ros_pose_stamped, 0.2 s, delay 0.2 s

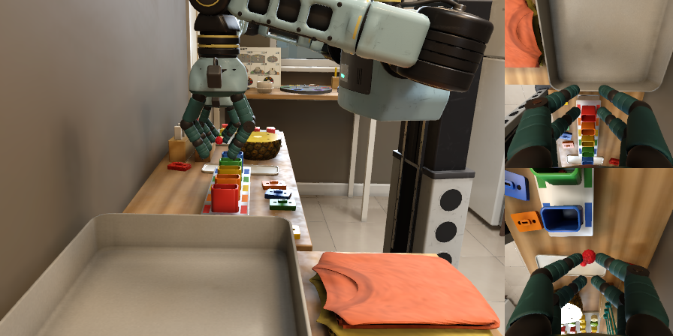R 429 -71 119, -2 -15 -99, 99 -17 0, 15, tips 19 -15 131, 19 16 131, -19 11 129, -19 -11 129. L 467 362 200, 0 0 -100, 99 -16 0, 25, tips 19 21 131, 19 -21 131, -19 -20 131, -19 21 131. Base. Camera 523 1014 367, -15 -94 -29, -99 16 1
right_pose: {position: {x: 0.4290, y: -0.0712, z: 0.1187}, orientation: {x: 0.762, y: 0.643, z: -0.055, w: 0.049}}
right_gripper: {position: 0.0154}
right_thumb: {thumb_x: 0.0186, thumb_y: -0.0155, thumb_z: 0.1307}
right_index: {index_x: 0.0186, index_y: 0.0161, index_z: 0.1306}
right_middle: {middle_x: -0.0186, middle_y: 0.0106, middle_z: 0.1292}
right_ring: {ring_x: -0.0186, ring_y: -0.0105, ring_z: 0.1292}
left_pose: {position: {x: 0.4673, y: 0.3624, z: 0.1996}, orientation: {x: 0.763, y: 0.646, z: -0.001, w: 0.000}}
left_gripper: {position: 0.0252}
left_thumb: {thumb_x: 0.0186, thumb_y: 0.0209, thumb_z: 0.1308}
left_index: {index_x: 0.0186, index_y: -0.0205, index_z: 0.1311}
left_middle: {middle_x: -0.0186, middle_y: -0.0204, middle_z: 0.1306}
left_ring: {ring_x: -0.0186, ring_y: 0.0208, ring_z: 0.1311}
base: {forward: 0.0000, left: 0.0000, turn_left: 0.000}

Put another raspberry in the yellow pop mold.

right_pose: {position: {x: 0.4240, y: 0.0609, z: 0.1343}, orientation: {x: 0.762, y: 0.647, z: -0.015, w: 0.012}}
right_gripper: {position: 0.0006}
right_thumb: {thumb_x: 0.0186, thumb_y: -0.0123, thumb_z: 0.1292}
right_index: {index_x: 0.0186, index_y: 0.0110, index_z: 0.1292}
right_middle: {middle_x: -0.0186, middle_y: 0.0103, middle_z: 0.1291}
right_ring: {ring_x: -0.0186, ring_y: -0.0102, ring_z: 0.1291}
left_pose: {position: {x: 0.4672, y: 0.3624, z: 0.1997}, orientation: {x: 0.763, y: 0.646, z: 0.000, w: 0.000}}
left_gripper: {position: 0.0253}
left_thumb: {thumb_x: 0.0186, thumb_y: 0.0203, thumb_z: 0.1308}
left_index: {index_x: 0.0186, index_y: -0.0201, index_z: 0.1310}
left_middle: {middle_x: -0.0186, middle_y: -0.0201, middle_z: 0.1307}
left_ring: {ring_x: -0.0186, ring_y: 0.0201, ring_z: 0.1305}
